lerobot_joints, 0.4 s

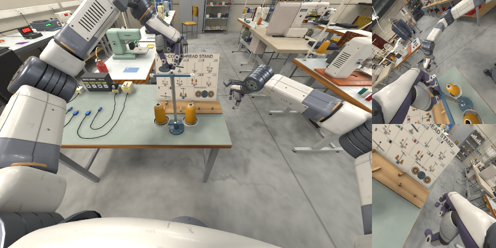R joints 84 36 -82 85 -121 66 -135, 681 -152 141, 0 0 -100, 99 15 0, 41, tips 15 8 117, 15 86 118, 6 44 74, -9 41 66, -22 39 59. L joints 97 35 -62 75 110 -92 -33, 575 135 367, 0 0 -100, -15 99 0, 9, tips 15 -34 124, 24 -57 126, 6 -58 125, -10 -42 58, -22 -41 53. Torso joints 608. Camera 128 12 557, 66 10 -74, 15 -99 0
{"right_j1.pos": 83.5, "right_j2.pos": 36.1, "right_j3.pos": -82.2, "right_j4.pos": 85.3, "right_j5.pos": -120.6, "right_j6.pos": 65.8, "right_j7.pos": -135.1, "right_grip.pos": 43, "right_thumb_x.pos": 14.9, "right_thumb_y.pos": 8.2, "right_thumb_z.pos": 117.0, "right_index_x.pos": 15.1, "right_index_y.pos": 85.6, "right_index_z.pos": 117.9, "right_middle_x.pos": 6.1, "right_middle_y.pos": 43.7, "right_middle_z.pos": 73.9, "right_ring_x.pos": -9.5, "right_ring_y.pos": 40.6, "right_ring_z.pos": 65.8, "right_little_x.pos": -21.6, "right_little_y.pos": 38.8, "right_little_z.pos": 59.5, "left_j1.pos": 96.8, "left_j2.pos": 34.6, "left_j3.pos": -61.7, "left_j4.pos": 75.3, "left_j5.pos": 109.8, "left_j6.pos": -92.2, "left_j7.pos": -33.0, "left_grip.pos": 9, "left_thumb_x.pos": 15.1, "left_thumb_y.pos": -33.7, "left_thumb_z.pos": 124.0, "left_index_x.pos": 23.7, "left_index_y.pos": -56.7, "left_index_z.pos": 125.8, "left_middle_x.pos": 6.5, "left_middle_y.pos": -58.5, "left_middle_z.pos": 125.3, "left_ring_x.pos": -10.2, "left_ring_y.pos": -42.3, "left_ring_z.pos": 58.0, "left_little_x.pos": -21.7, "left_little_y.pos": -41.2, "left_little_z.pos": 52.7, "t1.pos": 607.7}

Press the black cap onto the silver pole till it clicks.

{"right_j1.pos": 83.5, "right_j2.pos": 36.1, "right_j3.pos": -82.2, "right_j4.pos": 85.3, "right_j5.pos": -120.6, "right_j6.pos": 65.8, "right_j7.pos": -135.1, "right_grip.pos": 44, "right_thumb_x.pos": 15.0, "right_thumb_y.pos": 8.1, "right_thumb_z.pos": 117.0, "right_index_x.pos": 15.0, "right_index_y.pos": 85.4, "right_index_z.pos": 117.8, "right_middle_x.pos": 6.1, "right_middle_y.pos": 43.8, "right_middle_z.pos": 73.1, "right_ring_x.pos": -9.5, "right_ring_y.pos": 40.7, "right_ring_z.pos": 65.9, "right_little_x.pos": -21.4, "right_little_y.pos": 38.7, "right_little_z.pos": 59.5, "left_j1.pos": 95.0, "left_j2.pos": 35.4, "left_j3.pos": -61.8, "left_j4.pos": 77.0, "left_j5.pos": 109.3, "left_j6.pos": -91.0, "left_j7.pos": -33.1, "left_grip.pos": 0, "left_thumb_x.pos": 15.8, "left_thumb_y.pos": -39.6, "left_thumb_z.pos": 122.3, "left_index_x.pos": 22.9, "left_index_y.pos": -52.9, "left_index_z.pos": 124.6, "left_middle_x.pos": 6.3, "left_middle_y.pos": -55.9, "left_middle_z.pos": 124.2, "left_ring_x.pos": -10.6, "left_ring_y.pos": -42.6, "left_ring_z.pos": 58.2, "left_little_x.pos": -21.1, "left_little_y.pos": -41.3, "left_little_z.pos": 53.0, "t1.pos": 607.7}
